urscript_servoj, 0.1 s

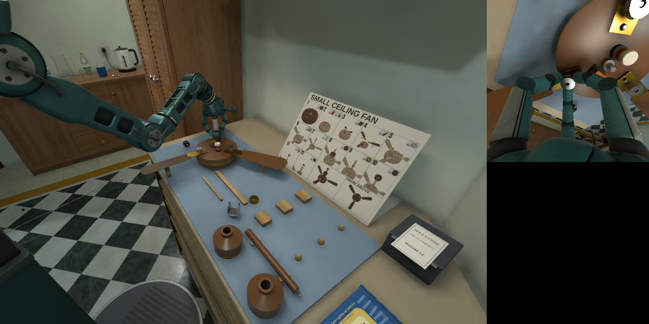R joints 3 36 82 -12 -79 -163, 624 -51 91, 0 0 -100, -93 38 0, 21, tips 0 -20 153, 16 9 152, -16 9 152. Torso joints 701. Base. Camera -99 -572 566, 72 39 -58, 46 -89 -2
servoj([0.0508, 0.6315, 1.4237, -0.2172, -1.3853, -2.8413])
rq_move(219)
set_thumb([0.000, -0.020, 0.153])
set_index([0.016, 0.009, 0.152])
set_middle([-0.016, 0.009, 0.152])
set_torso([0.701])
set_base([0.000, 0.000, 0.0000])

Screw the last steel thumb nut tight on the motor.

servoj([0.0229, 0.6548, 1.3779, -0.3601, -1.4378, -2.6234])
rq_move(250)
set_thumb([0.000, 0.001, 0.142])
set_index([-0.007, -0.005, 0.136])
set_middle([0.007, -0.005, 0.136])
set_base([0.000, 0.000, 0.0004])
